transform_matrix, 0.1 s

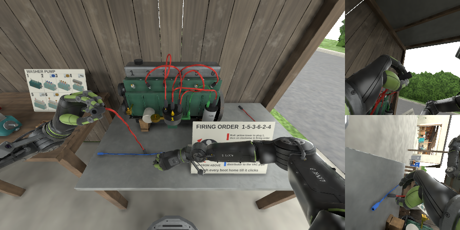R 406 59 105, 58 49 -65, -64 77 1, 34, tips 15 22 124, 24 71 125, 6 71 125, -10 40 66, -21 39 60. L 343 201 487, -13 -99 5, -50 3 -86, 14, tips 16 -31 125, 23 -60 126, 6 -61 125, -10 -43 56, -22 -42 51. Base. Head 0 41. Camera 106 2 678, 75 0 -66, 0 -100 0
right matrix: -0.500 -0.639 0.584 0.406 -0.410 0.769 0.490 0.059 -0.763 0.006 -0.647 0.105; gripper: 0.034; thumb: 0.015 0.022 0.124; index: 0.024 0.071 0.125; middle: 0.006 0.071 0.125; ring: -0.010 0.040 0.066; little: -0.021 0.039 0.060
left matrix: -0.854 -0.504 -0.131 0.343 0.137 0.025 -0.990 0.201 0.502 -0.864 0.048 0.487; gripper: 0.014; thumb: 0.016 -0.031 0.125; index: 0.023 -0.060 0.126; middle: 0.006 -0.061 0.125; ring: -0.010 -0.043 0.056; little: -0.022 -0.042 0.051
base: 0.000 0.000 0.000
head: 0.000 0.720

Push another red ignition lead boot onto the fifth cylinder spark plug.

right matrix: -0.500 -0.639 0.584 0.406 -0.410 0.769 0.491 0.059 -0.763 0.006 -0.646 0.105; index: 0.024 0.072 0.125
left matrix: -0.854 -0.503 -0.132 0.343 0.138 0.025 -0.990 0.201 0.501 -0.864 0.048 0.487; gripper: 0.000; thumb: 0.017 -0.053 0.117; index: 0.022 -0.049 0.122; middle: 0.006 -0.052 0.122; ring: -0.011 -0.043 0.056; little: -0.021 -0.041 0.051
